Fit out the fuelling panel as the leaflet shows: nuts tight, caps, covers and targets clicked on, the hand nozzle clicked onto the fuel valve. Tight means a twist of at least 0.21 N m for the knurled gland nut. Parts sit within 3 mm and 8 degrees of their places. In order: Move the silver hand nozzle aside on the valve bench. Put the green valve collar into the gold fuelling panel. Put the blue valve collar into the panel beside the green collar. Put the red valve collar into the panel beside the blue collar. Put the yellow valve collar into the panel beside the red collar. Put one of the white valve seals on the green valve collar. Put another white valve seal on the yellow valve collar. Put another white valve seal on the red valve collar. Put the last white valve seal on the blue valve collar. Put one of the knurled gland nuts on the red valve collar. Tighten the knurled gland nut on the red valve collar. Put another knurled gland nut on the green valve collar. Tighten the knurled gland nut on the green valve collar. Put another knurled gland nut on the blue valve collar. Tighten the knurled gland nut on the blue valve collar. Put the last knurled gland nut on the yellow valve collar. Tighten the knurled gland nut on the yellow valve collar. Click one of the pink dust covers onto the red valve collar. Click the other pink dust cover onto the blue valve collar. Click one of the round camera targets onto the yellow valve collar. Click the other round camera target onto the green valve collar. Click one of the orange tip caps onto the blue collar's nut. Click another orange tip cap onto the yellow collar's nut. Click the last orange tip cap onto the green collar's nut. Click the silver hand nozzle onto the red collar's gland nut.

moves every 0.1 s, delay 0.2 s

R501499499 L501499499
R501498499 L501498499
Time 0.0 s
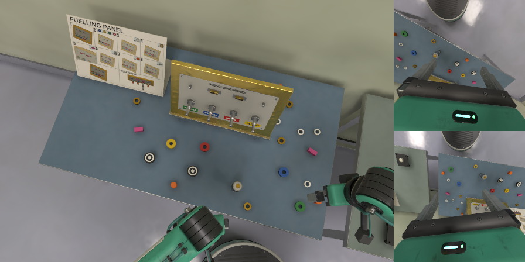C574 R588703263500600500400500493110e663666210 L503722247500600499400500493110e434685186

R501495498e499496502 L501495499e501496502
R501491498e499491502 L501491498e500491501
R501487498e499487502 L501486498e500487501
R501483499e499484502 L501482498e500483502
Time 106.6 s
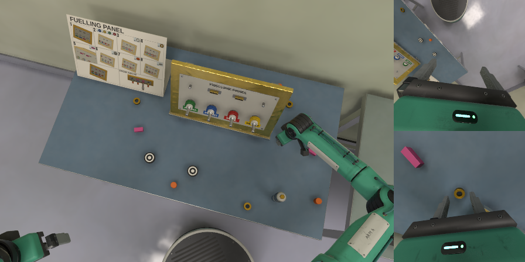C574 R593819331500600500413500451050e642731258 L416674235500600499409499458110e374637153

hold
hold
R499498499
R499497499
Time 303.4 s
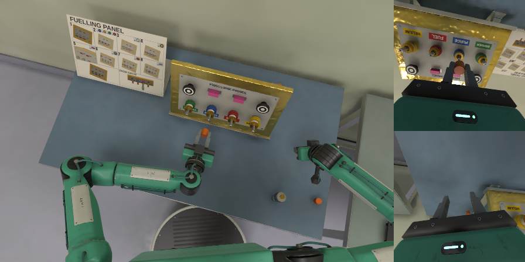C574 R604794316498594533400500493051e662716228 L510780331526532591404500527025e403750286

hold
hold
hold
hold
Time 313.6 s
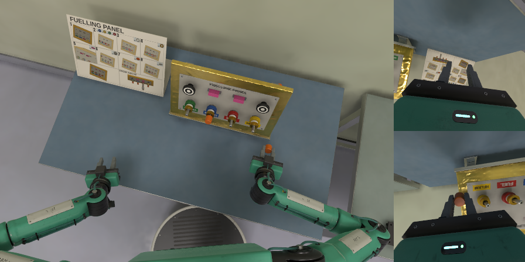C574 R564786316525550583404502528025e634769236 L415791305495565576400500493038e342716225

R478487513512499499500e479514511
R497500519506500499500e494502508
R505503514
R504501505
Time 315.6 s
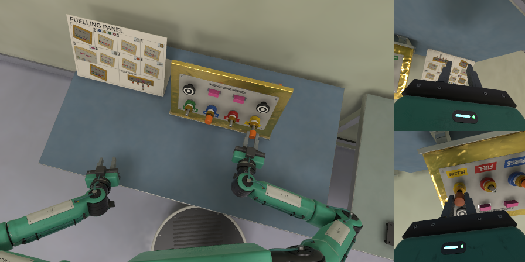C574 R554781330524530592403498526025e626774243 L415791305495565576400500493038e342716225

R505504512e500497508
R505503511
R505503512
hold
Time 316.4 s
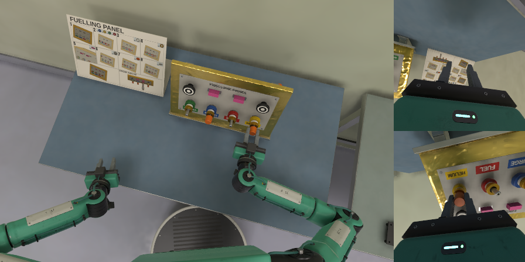C574 R554782333524530592403498526024e626774244 L415791305495564576400500493038e342717226

R501498496
hold
hold
hold
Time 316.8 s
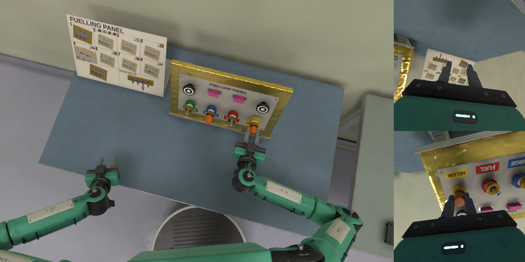C574 R554782333524531592403498526024e626774244 L415791306495565576400500493038e342716225

hold
R501498496500501500513
hold
hold
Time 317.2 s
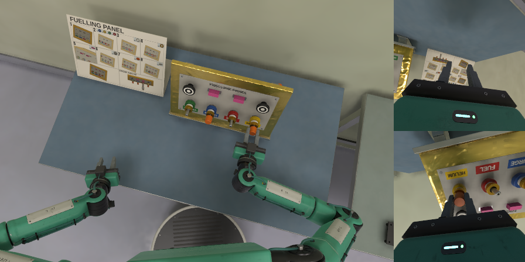C574 R555782333525531592404498526028e626774244 L415791305495565576400500493038e342716225

hold
R500500498
R497496487499499499500
R496491475498498498500
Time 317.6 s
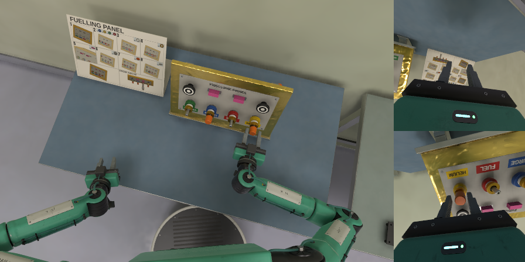C574 R555782332525531592404498527037e626774244 L415791305495565576400500493038e342716225

R511487475494496496500e520484494
R530487484490494493500e538465496
R544490498489493492500e549450496
R550494510490492492503e549441495
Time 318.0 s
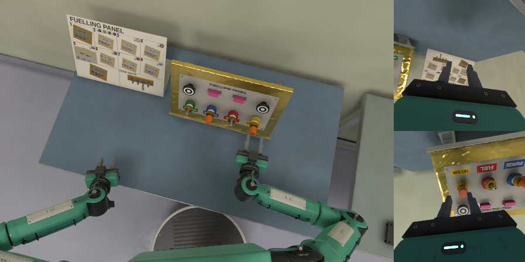C574 R559778323522537590402506521037e634767241 L415791305495565576400500493038e342716225

R551497517490491492500e545435494
R549501520489491492500e536437494
R546505524488491492500e527445496
R543509527488491493503e518455498
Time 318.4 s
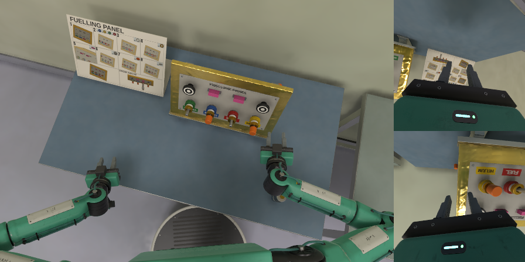C574 R580777329515549586402520506040e653741238 L415791305495565576400500493038e342716225

R539513530488490494500
R536517533487490495500
R532520535487490495500
R528522536487490496500
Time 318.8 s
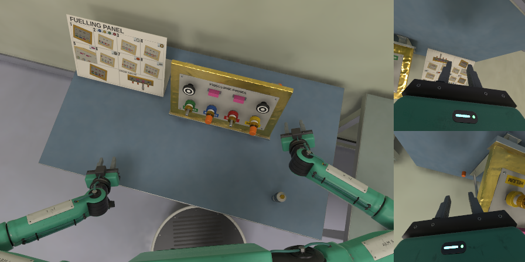C574 R597783343509562578405529487043e658726238 L415791305495565576400500493038e342716225

R523524538486490497500
R518524539486489497500
R512523540485489498500
R505521540485489499500
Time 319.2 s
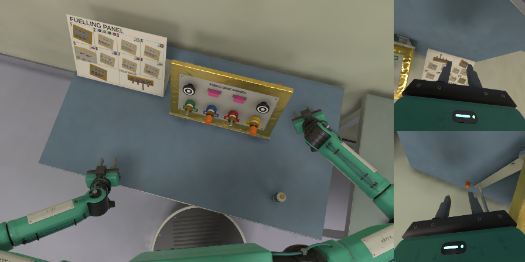C574 R607793360502576564410530467043e655730247 L415791305495565576400500493038e342716225

R497519539485488500500
R490517537485489500500
R483514537485489501500
R478513536485489502500
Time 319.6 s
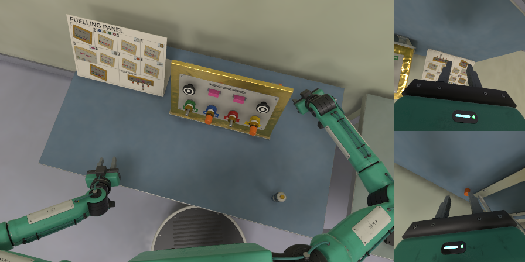C574 R607802377492589545418520447043e643738266 L415791305495565576400500493038e342716225

R474515533485490503500
R474519528486491503500
R483522515491493502500
R494523503496496500500
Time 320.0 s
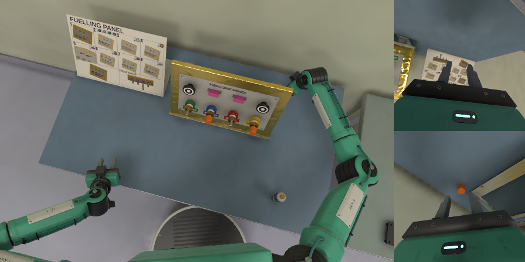C574 R597809392482596523427503432043e620741288 L415791305495565576400500493038e342716225

R502515497
hold
hold
hold
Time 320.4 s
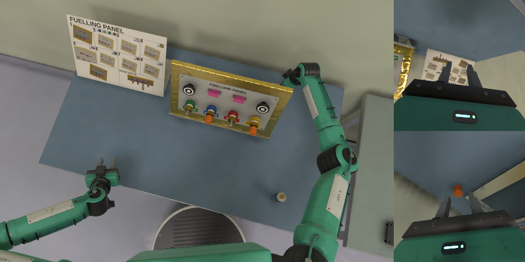C574 R596816393481597518429500429043e614743292 L415791305495565576400500493038e342716225

hold
hold
R500499499
R500498499
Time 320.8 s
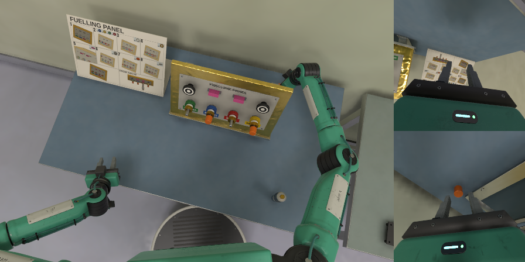C574 R595816394482597519429500429043e614743292 L415791305495565576400500493038e342716225

hold
hold
hold
R498506504
R496514508
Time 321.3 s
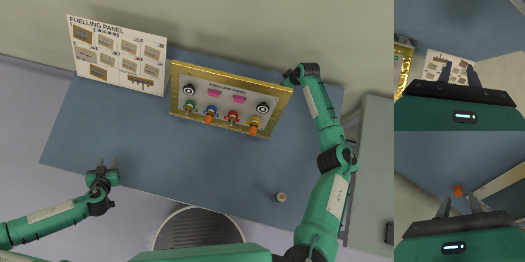C574 R595816394482597519429500430043e614743292 L415791305495565576400500493038e342716225

R495518506
R498518501
R500514498
R501509498
